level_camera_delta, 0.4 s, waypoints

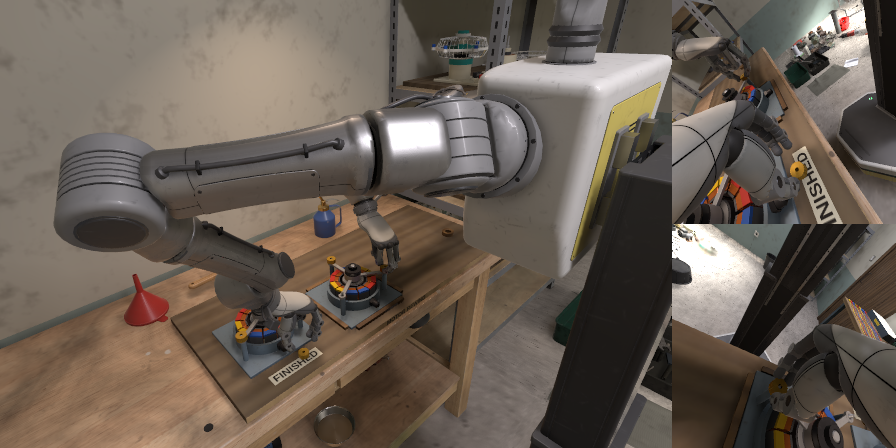R 104 604 887, 0 100 1, 49 1 -87, 17, tips 16 34 134, 26 67 135, 7 67 135, -11 44 65. L -103 641 657, 0 100 1, -74 1 -67, 39, tips 14 -23 134, 25 -78 135, 7 -78 136, -11 -43 71. Base. Camera 709, -2 47 88, 100 4 0

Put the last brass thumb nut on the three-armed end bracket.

R501501500499601501485t501514496i499493498m500493497r500502496 L500500500500500500501t500501500i500500500m500500500r500500500 B500500500
